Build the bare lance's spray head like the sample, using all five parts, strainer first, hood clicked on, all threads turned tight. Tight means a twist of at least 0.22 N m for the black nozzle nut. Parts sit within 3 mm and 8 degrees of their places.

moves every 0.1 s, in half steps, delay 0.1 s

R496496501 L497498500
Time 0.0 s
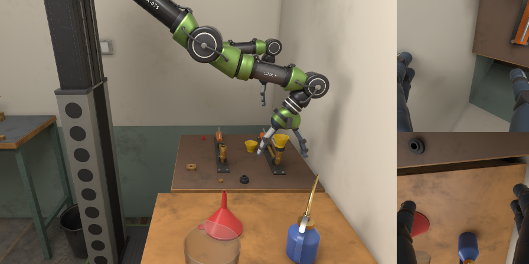C522 R570603460500600500600500497126t500425646i512574647m488574647e506517469 L599589584548588498412548503126t500575645i512426647m488426647e501526587

R511492500500502492500 L489484494497494497500
R537484500498502479500 L474460486494486492500
R557472499498506467500 L459444474487476487500
R562456499497508460500 L450440462480468486500
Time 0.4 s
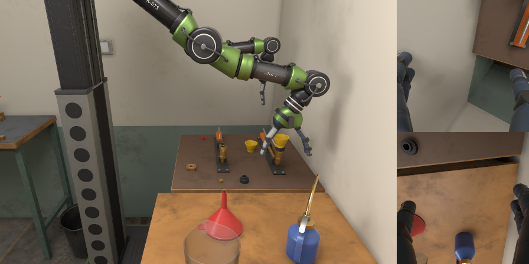C522 R575601459509600499599491495126t500425646i512574647m488574647e505519470 L597584582551586499414551496126t500575645i512426647m488426647e496531587

R551444499499512458500 L446446453474464486500
R535438498498512456500 L443452447473464488500
R517438497498512456500 L444458443470464490500
R500438494497512455500 L444460440469466498500
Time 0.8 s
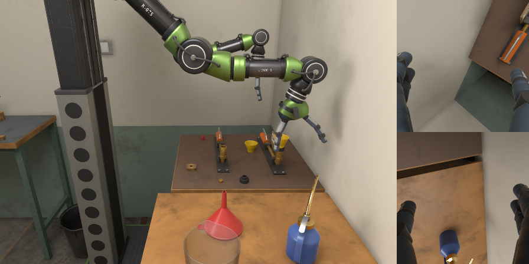C522 R583590458536593495593464488126t500425646i512574647m488574647e495528471 L586575572557582497422554467126t500575645i512426647m488426647e485539586

R481440490497512455500 L445464438467466502500
R466442486497512455500 L445466438468466505500
R452442484495510456500 L445468438466466506500
R442442482494510458500 L447468437466466509500
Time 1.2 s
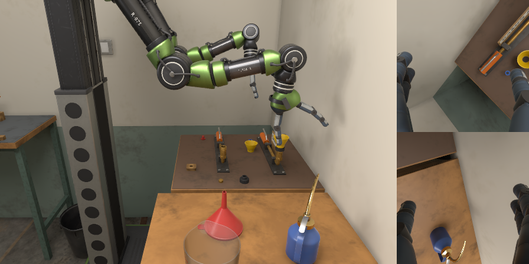C522 R580581457555583490581444484126t500425646i512574647m488574647e478540472 L578570563556583494429544445126t500575645i512426647m488426647e477542585

R433442480492510456500 L447470437466466512500
R428442477492510456500 L445472436469466512500
R420440476491508455500 L445472436469464512500
R413436474490508456500 L444472434470464510500
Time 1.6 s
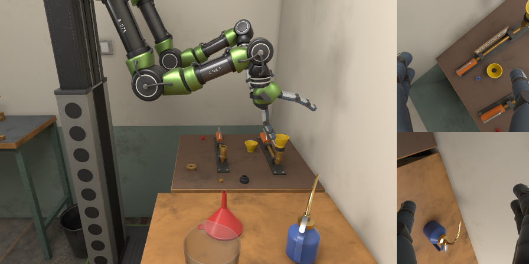C522 R569571453573566483564425484126t500425646i512574647m488574647e458548475 L569565553552585490440528425126t500575645i512426647m488426647e471545584

R405434474490508456500 L445472433470462507500
R398434473488508458500 L444474431472462506500
R394434475488508458500 L443474430473460502500
R392434476487506459500 L441476429476460502500
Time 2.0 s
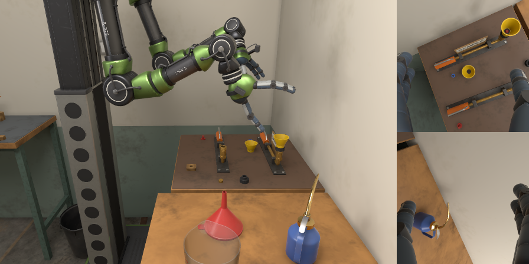C522 R553560449586545475543411487126t500425646i512574647m488574647e434551479 L560561541550585488458512410126t500575645i512426647m488426647e463547583

R398440479488506463500 L443476430477460500500
R409448481491504469500 L444478431480460497500
R435464487494504477500 L457482447486468497500
R463480495 L474490469
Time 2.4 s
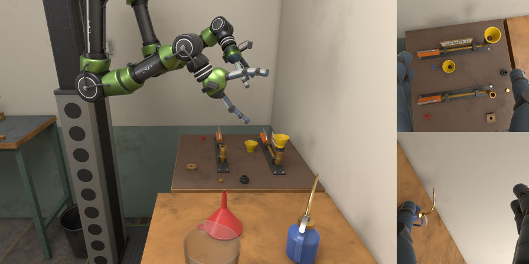C522 R537550446592527471525404492126t500425646i512574647m488574647e414549486 L550557530553584490480502402126t500575645i512426647m488426647e454550583

hold
hold
L499500501
hold
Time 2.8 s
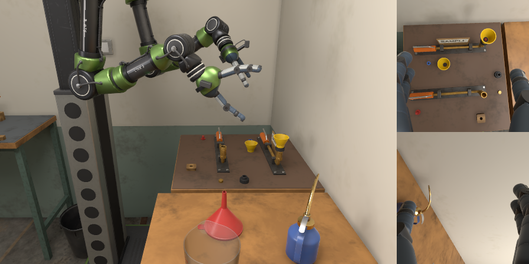C522 R536549446592524470523403492126t500425646i512574647m488574647e411548487 L549557529554584491483500401126t500575645i512426647m488426647e453550583

hold
hold
R496496501 L496498501
R494496500 L494498503
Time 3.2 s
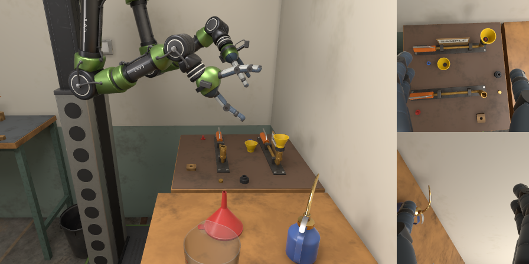C522 R535549446592524470523403492126t500425646i512574647m488574647e411548487 L549557529554584491483500402126t500575645i512426647m488426647e452550583

R496498501
L496498501
hold
hold
L500510506500496503500t500493500i500507500m500507500
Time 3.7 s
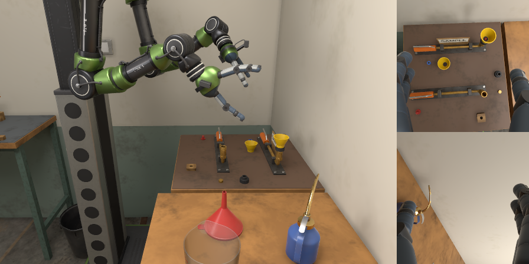C522 R535549446592524470523403492126t500425646i512574647m488574647e411548487 L549557529554584491483500402126t500575645i512426647m488426647e452550583

L503522511500492506500t500488500i500512500m500512500
L507536518500486508500t500488500i500511500m500511500
L509542523500484508500t500489500i500511500m500511500
L509548525500480511500t500489500i500511500m500511500
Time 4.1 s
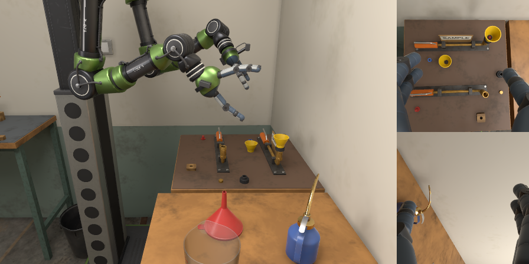C522 R535549446592524470523403492126t500425646i512574647m488574647e411548487 L550563532550586495490500400102t500560646i512441647m488441647e452550583

L510552527500480511500t500489500i500511500m500511500
L510554527500478511500t500489500i500511500m500511500
L512554528499478513500t500489500i500511500m500511500
L512554528499478513500t500489500i500511500m500511500
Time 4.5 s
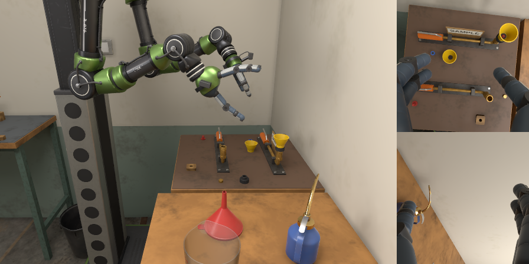C522 R535549446592524470523403492126t500425646i512574647m488574647e411548487 L552572536543590501503500400074t500546646i512455647m488455647e451550584

L512554528499480513500t500489500i500511500m500511500
L512556528499480513500t500489500i500512500m500512500
L512556528499480513500t500488500i500512500m500512500
L510556530499478513500t500488500i500512500m500512500
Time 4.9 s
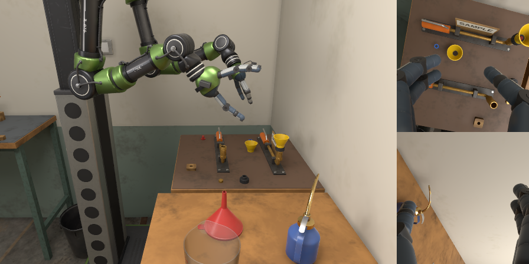C522 R535549446592524470523403492126t500425646i512574647m488574647e411548487 L554581540537593505513500401051t500534646i512467647m488467647e453550584

L510554530499478513500t500487500i500513500m500513500
L512554528496478513500t500495499i500504499m500504499
L512554528496478513500t500486495i500511497m500511497
L513556530494478511500t500496499i500503499m500503499
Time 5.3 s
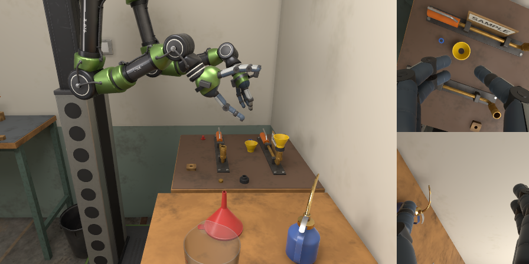C522 R535549446592524470523403492126t500425646i512574647m488574647e411548487 L557590545529596508526500403028t500522645i512477646m488477646e455549584

L512556528494478511500t500488497i500510498m500510498
L510556530494478511500t500504502i500499501m500499501
L510556530494480511500t500496499i500504499m500504499
L512554528494480511500t500506502i500496501m500496501
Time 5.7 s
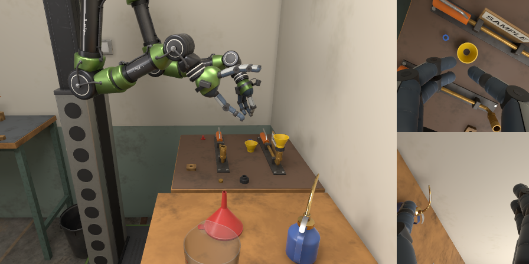C522 R535549446592524470523403492126t500425646i512574647m488574647e411548487 L559600550520598508538499408018t500517644i512482645m488482645e457549584

L513554530494480511500i500497501m500497501
L513554530494478511500
R497498500 L510556530494478511500
L510556530493478510500
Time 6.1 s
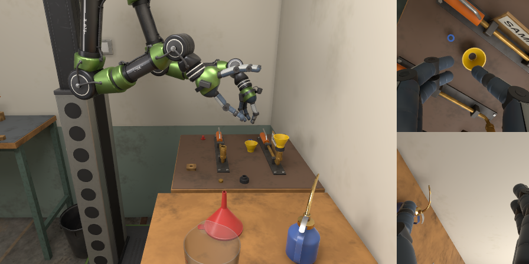C522 R535549446592524470523403492126t500425646i512574647m488574647e411548487 L561610555512599507549500413024t500521645i512480646m488480646e461548584

L510556530493478510500
L512554531493478510500
L512552528492480509500
L510550527492480509500
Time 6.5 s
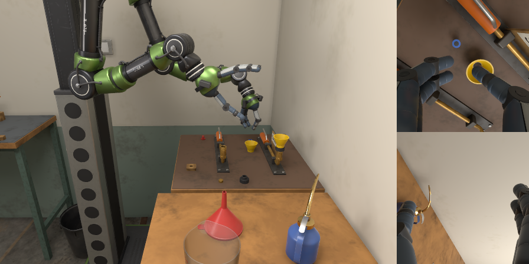C522 R535549446592524470523403492126t500425646i512574647m488574647e411548487 L563619559505600504560500420024t500521645i512480646m488480646e466547585

L510546524493482507500
L507540521494484506500
L506532517496488504500
L503520511
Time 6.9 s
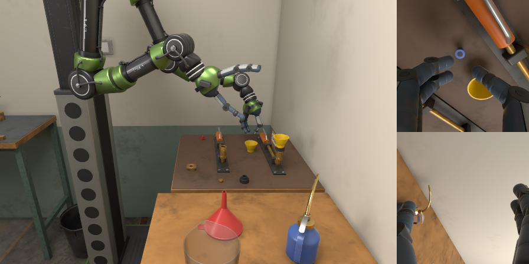C522 R535549446592524470523403492126t500425646i512574647m488574647e411548487 L565627563500600500568500426024t500521645i512480646m488480646e471545586

L500508506
hold
hold
hold
hold
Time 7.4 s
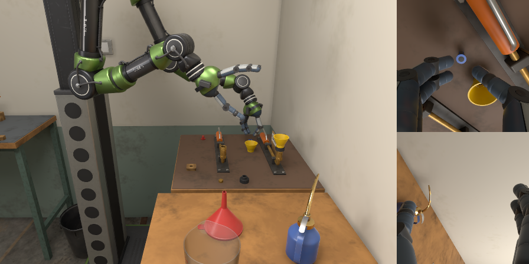C522 R535549446592524470523403492126t500425646i512574647m488574647e411548487 L566628564500600500568500427024t500521645i512480646m488480646e472545586

hold
L501498499
hold
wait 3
L499514504
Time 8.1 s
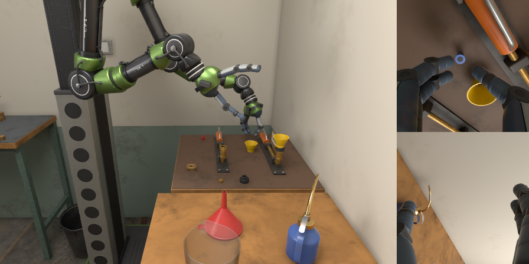C522 R535549446592524470523403492126t500425646i512574647m488574647e411548487 L566628563500600500568500427024t500521645i512480646m488480646e472544586

L497528506
L497536506
L497534503
L499528501
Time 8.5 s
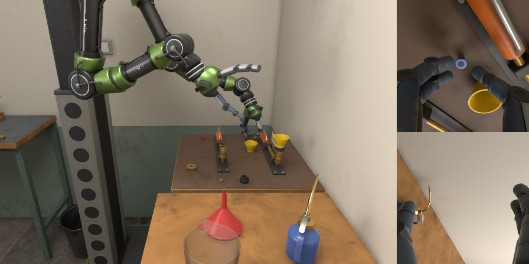C522 R535549446592524470523403492126t500425646i512574647m488574647e411548487 L566633564500600500568500427024t500521645i512480646m488480646e475544586

L499524501500500500500
hold
hold
hold
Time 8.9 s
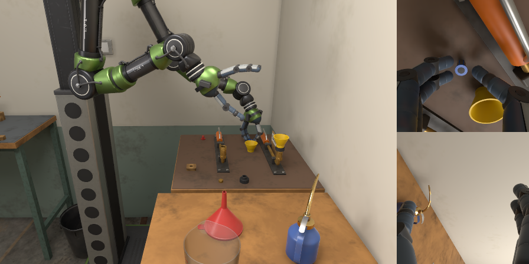C522 R535549446592524470523403492126t500425646i512574647m488574647e411548487 L566636564500600500568500427024t500521645i512480646m488480646e476543585

hold
L497500500t500496500i500504500m500504500
hold
Lt500496500i500504500m500504500
Lt500496500i500504500m500504500
Lt500496500i500504500m500504500
Lt500496500i500504500m500504500
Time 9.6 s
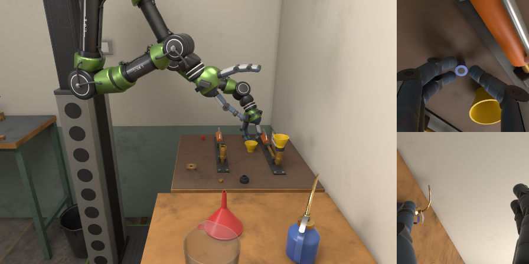C522 R535549446592524470523403492126t500425646i512574647m488574647e411548487 L566636564500600500568500427014t500516645i512485646m488485646e476543585

Lt500496500i500504500m500504500
Lt500501500i500504500m500505500
Lt500499500i500501500m500501500
Lt500495498i500502499m500502499
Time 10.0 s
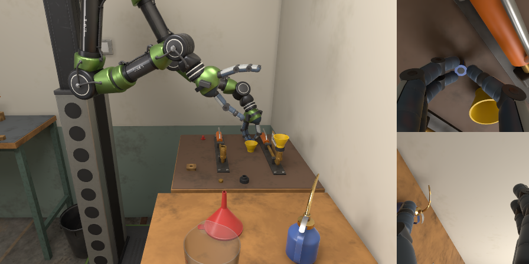C522 R535549446592524470523403492126t500425646i512574647m488574647e411548487 L566636564500600500568500427010t500515646i512488647m488488647e476543585

Lt500491496i500503498m500503498
Lt500490496i500505497m500506497
L499494501t500492497i500506498
L499484501
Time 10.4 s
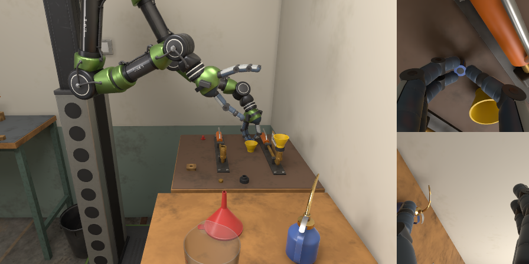C522 R535549446592524470523403492126t500425646i512574647m488574647e411548487 L566636564500600500568500427007t500512644i512488646m488487646e476543585

L497468503500496500500i500506498m500507498
L494446509500492500500
L486428520500484500500
L478412537500476500500
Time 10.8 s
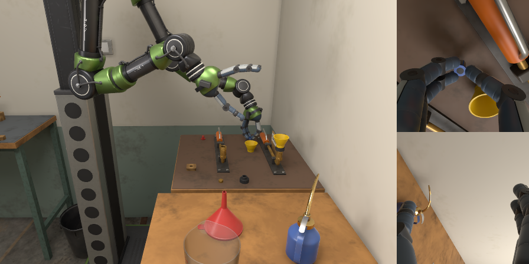C522 R535549446592524470523403492126t500425646i512574647m488574647e411548487 L566629566500600500571500429007t500512645i512488646m488487647e471545586

L471412547500472500500
L471420547500472500500
L478442537500478500500
L488468521
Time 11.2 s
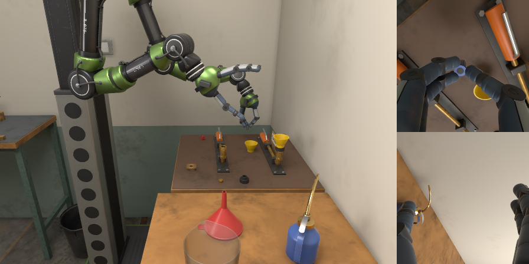C522 R535549446592524470523403493126t500425646i512574647m488574647e411548487 L561615573501600500581499441007t500512645i512488646m488487647e461548588

hold
L499496501
hold
hold
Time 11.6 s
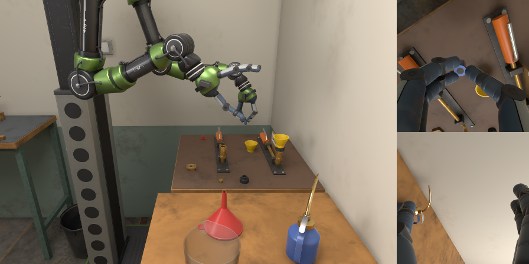C522 R535549446592524470523403492126t500425646i512574647m488574647e411548487 L561614574500600500582500443007t500512645i512488646m488487647e461548588

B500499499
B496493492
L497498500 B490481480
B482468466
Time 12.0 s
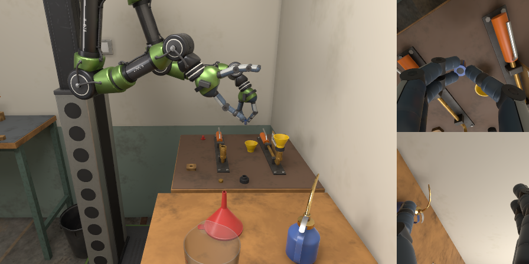C522 R533549443592524469523403493126t500425646i512574647m488574647e407548484 L561615571500600499581500442007t500512645i512488646m488487647e460548584

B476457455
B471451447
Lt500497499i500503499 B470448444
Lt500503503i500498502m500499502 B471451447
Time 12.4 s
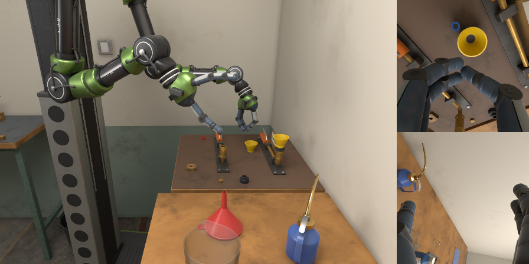C522 R508549409587524457522403489126t500425646i512574647m488574647e388548467 L552614532500600500573500431000t500505642i512493644m488493645e454548558

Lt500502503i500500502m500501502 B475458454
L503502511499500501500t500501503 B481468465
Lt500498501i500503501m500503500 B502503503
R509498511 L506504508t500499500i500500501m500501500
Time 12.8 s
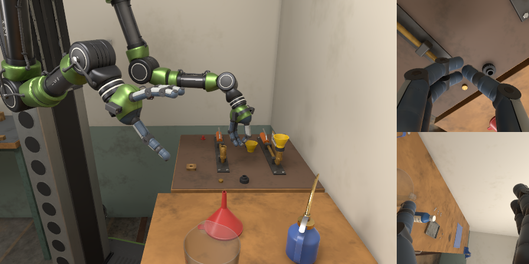C522 R482549385582524448519403486126t500425646i512574647m488574647e375548458 L540612503501600501565500424000t500507646i512493646m488494647e450548543

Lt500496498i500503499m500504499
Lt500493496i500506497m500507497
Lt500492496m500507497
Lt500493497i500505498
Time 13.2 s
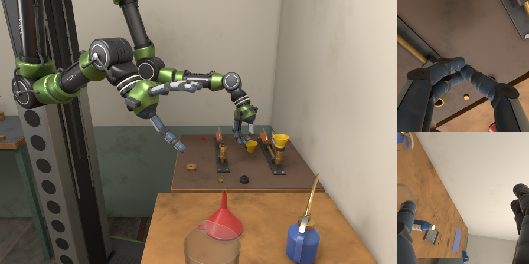C522 R493549394583525449522403488126t500425646i512574647m488574647e378548461 L547615512499600499567500425000t500504644i512496646m488497646e451548548

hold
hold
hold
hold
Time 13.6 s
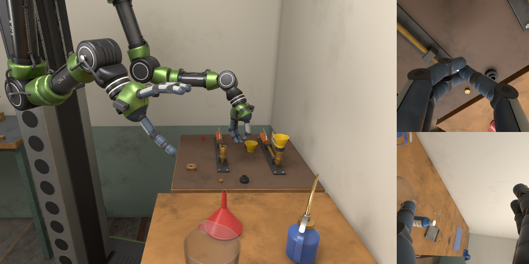C522 R488549390583524449520403487126t500425646i512574647m488574647e378548460 L543613509500600500566500425000t500504644i512496646m488496646e450548547

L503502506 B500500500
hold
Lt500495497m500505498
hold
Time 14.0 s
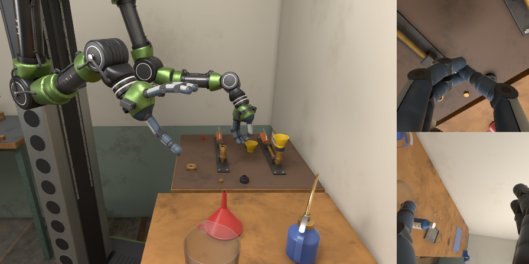C522 R490549392583524449521403487126t500425646i512574647m488574647e378548460 L545614510500600500567500425000t500504644i512496646m488496646e450548547

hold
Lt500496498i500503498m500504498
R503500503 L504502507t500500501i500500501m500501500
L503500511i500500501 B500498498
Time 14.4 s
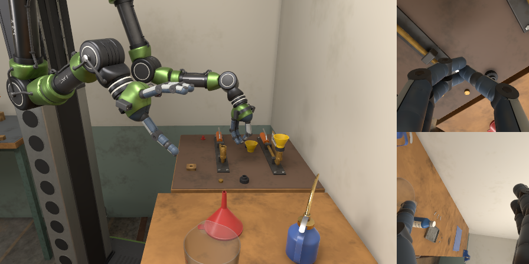C522 R489549391583524449521403487126t500425646i512574647m488574647e378548460 L544614509500600500566500425000t500504644i512496645m488496646e450548547

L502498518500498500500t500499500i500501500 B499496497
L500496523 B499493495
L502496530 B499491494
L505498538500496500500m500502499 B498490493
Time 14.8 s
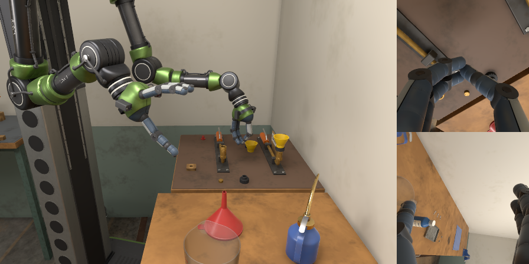C522 R487549388582524448521403487126t500425646i512574647m488574647e376548458 L544614509500600500566500425000t500505645i512495646m488496647e450548545

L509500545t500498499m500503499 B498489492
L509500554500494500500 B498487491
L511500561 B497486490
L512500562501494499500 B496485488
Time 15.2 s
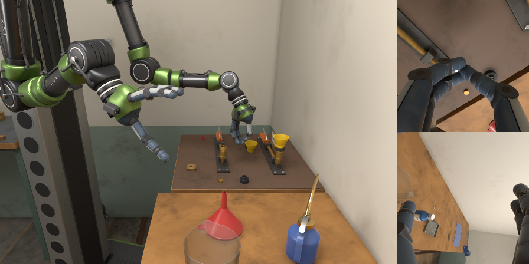C522 R483549382581524447520403487126t500425646i512574647m488574647e373548453 L544614509499600499566500425000t500505645i512495646m488496646e449548540

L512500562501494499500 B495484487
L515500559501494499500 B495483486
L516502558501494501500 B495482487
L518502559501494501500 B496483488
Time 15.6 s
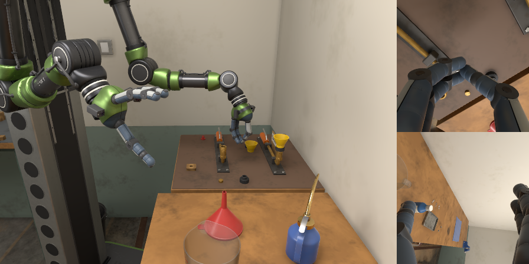C522 R474548374579524444519403486126t500425646i512574647m488574647e369548448 L544614510500600499566499425000t500505645i512495646m488496646e448548534

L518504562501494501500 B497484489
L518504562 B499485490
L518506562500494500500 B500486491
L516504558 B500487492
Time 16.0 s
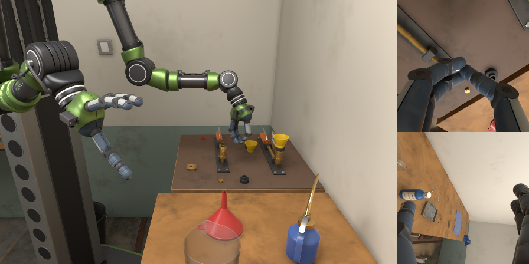C522 R466549363577524441519403485126t500425646i512574647m488574647e365548442 L543614509500600499566500425000t500505645i512495646m488496646e448548528

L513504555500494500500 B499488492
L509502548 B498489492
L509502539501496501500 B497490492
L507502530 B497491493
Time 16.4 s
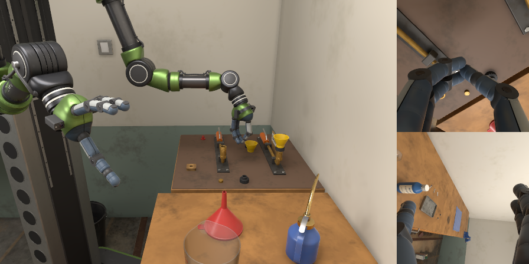C522 R462548359576524439519403485126t500425646i512574647m488574647e362549438 L544614511500600499566499425000t500505645i512495646m488496646e448547524

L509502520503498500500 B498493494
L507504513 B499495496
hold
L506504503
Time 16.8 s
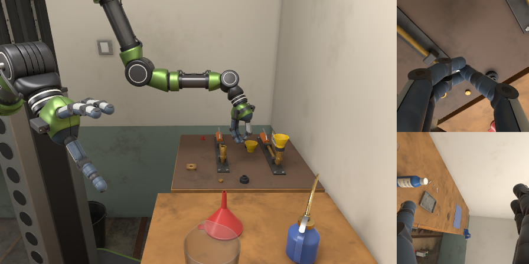C522 R458548355575524438518403485126t500425646i512574647m488574647e361549436 L544613510500600500566500425000t500505645i512495646m488496646e448547522

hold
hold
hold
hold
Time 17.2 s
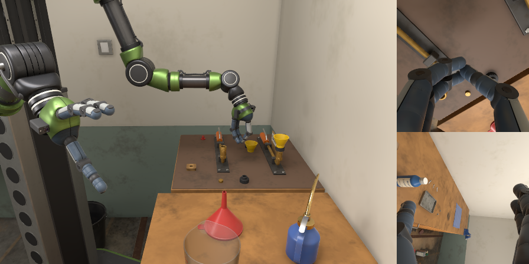C522 R459548355575524438519403485126t500425646i512574647m488574647e361549436 L544614511500600500566500425000t500505645i512495646m488496646e449547522

R498504493 L501502499500498500500
L509506523500486500500t500500499i500499500m500500499
R501502496 L516510546500474500500t500507500i500493500m500493500
L522514569500462500500t500514501i500486500m500486500
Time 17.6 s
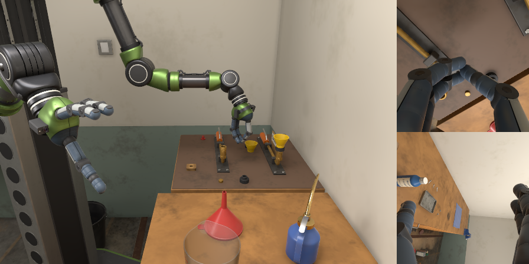C522 R458548354575524438519403485126t500425646i512574647m488574647e362549436 L545614513500600500569500428000t500505644i512495646m488496646e449547523

L525516580500456500500t500515501i500486500m500485500
L525516583501454501500
L527516585503452500500t500505500m500494500
L525518583503454500500
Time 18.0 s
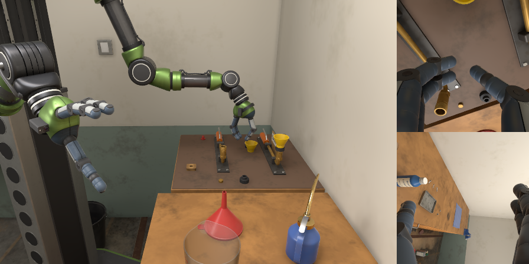C522 R459548355575524438519403485126t500425646i512574647m488574647e362549436 L549616526500600499585500447022t500520645i512481646m488481646e451546526

L525520583501454499500
R501506496 L527520582501454499500
L527524582501452499500
L525528580501452501500
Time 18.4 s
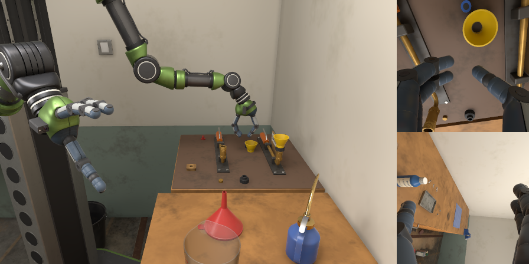C522 R458548355575524438519403485126t500425646i512574647m488574647e362549436 L554619542500600499597500475024t500521645i512480646m488480646e456544529

L525532577501454501500
L522540566501456501500
L516544549501462499500
L510534530501474499500
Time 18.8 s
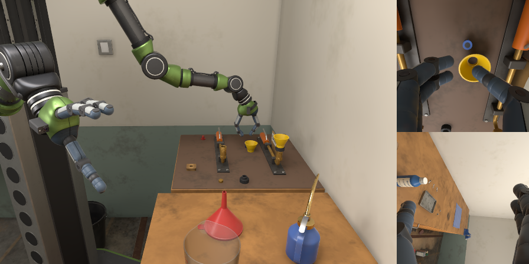C522 R458548355575524438519403485126t500425646i512574647m488574647e362549436 L558626554500600499600500501024t500521645i512480646m488480646e463541533

hold
hold
hold
hold
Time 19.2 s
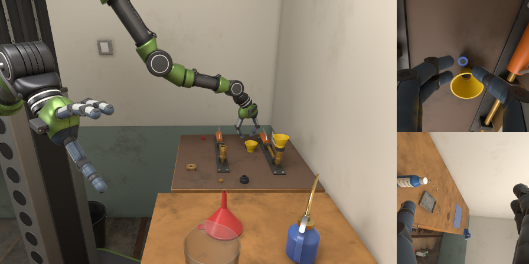C522 R458548355575524438519403485126t500425646i512574647m488574647e362549436 L559628556500600500600500507024t500521645i512480646m488480646e464540533

hold
hold
L503504494
L504506493
hold
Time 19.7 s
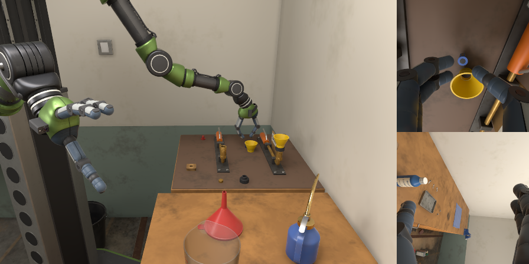C522 R458548355575524438519403485126t500425646i512574647m488574647e362549436 L559628556500600500600500507024t500521645i512480646m488480646e465540533

hold
hold
L501516499501502501500
L503530500
L504538499
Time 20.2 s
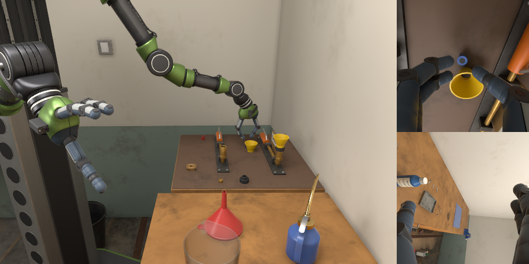C522 R458548355575524438519403485126t500425646i512574647m488574647e362549436 L560630556500600500600500506024t500521645i512480646m488480646e467539534

L501540496
L501534493
L500528492
L501516493
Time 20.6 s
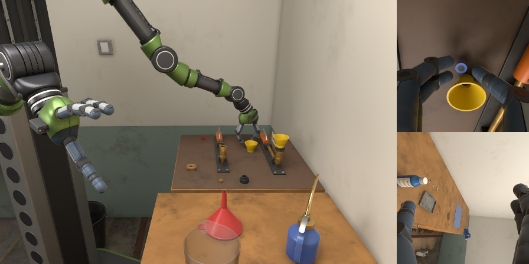C522 R459548355575524438519403485126t500425646i512574647m488574647e362549436 L560635556500600500600500506024t500521645i512480646m488480646e471536535

hold
hold
hold
hold
hold
